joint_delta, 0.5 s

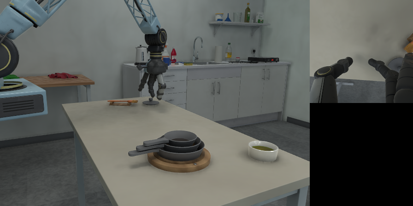R joints 10 38 20 101 -18 45 -62, 733 61 94, 0 0 -100, 15 99 0, 44, tips 0 -37 176, 30 121 160, 0 31 178, -30 124 157. Torso joints 481. Camera -24 -959 336, 58 78 -22, 81 -59 1

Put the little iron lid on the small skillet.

R402572496368496557566499t500502500i500504497m500501500r500501500
